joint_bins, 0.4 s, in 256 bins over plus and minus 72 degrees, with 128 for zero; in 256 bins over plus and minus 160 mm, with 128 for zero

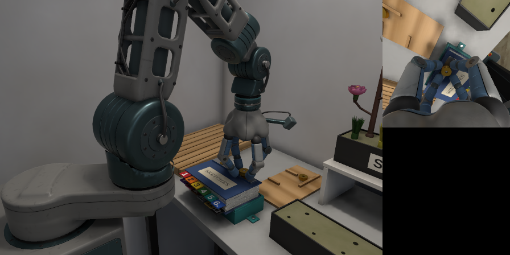R joints 34 -40 8 129 0 43 -156, 488 -58 105, 0 0 -100, -96 29 0, 31, tips 0 -25 157, 25 0 157, 0 25 157, -25 0 158. Torso joints 586. Base. Camera 5 -503 471, 55 75 -37, 80 -60 -2

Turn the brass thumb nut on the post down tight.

120 139 126 131 128 127 182 34 128 131 128 125 128 128 128 126 128 135 128 128 128 128 128 128
